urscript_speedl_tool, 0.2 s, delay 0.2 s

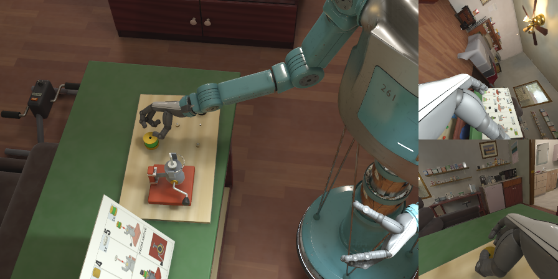R -257 1285 867, -57 59 -58, -71 0 70, 18, tips 17 24 107, 17 70 108, 6 44 74. L 252 1068 444, -97 -17 19, 24 -37 90, 96, tips 15 12 123, 21 -106 124, 4 -106 125. Camera 2159, -5 84 54, 100 6 0

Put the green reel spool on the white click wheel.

speedl(in_tool([-0.018, 0.001, 0.011, 0.00, 0.00, 0.00]), a=5) # right
rq_move(197) # right
set_thumb([-0.005, -0.025, 0.000]) # right
set_index([-0.004, 0.021, 0.000]) # right
set_middle([0.000, 0.000, 0.000]) # right
speedl(in_tool([0.000, 0.000, 0.000, 0.00, 0.00, 0.00]), a=5) # left
rq_move(0) # left
set_thumb([0.000, 0.000, 0.000]) # left
set_index([0.000, 0.000, 0.000]) # left
set_middle([0.000, 0.000, 0.000]) # left
